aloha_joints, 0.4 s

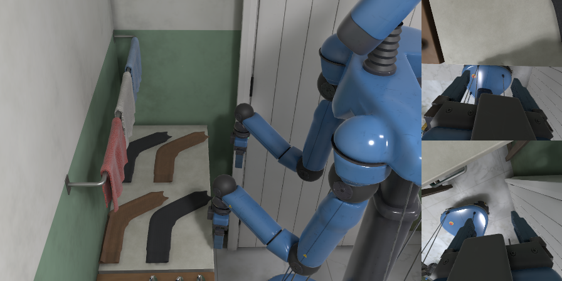R joints 32 -1 117 0 -115 -30, 360 -394 830, 1 -1 -100, -5 -100 1, 84. L joints -34 5 107 -1 -111 34, 400 5 819, 3 0 -100, 0 -100 0, 94. Torso joints 649. Base. Camera 325 1016 2014, 9 -78 -62, -99 -13 2
[-0.594, 0.090, 1.872, -0.021, -1.938, 0.587, 1.00, 0.565, -0.025, 2.043, -0.001, -2.008, -0.518, 0.89, 0.649, 0.000, 0.000, 0.000]

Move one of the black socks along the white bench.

[-0.600, 0.111, 1.878, -0.036, -1.933, 0.586, 0.89, 0.562, -0.025, 2.042, -0.001, -2.011, -0.509, 0.89, 0.649, 0.000, 0.000, 0.000]
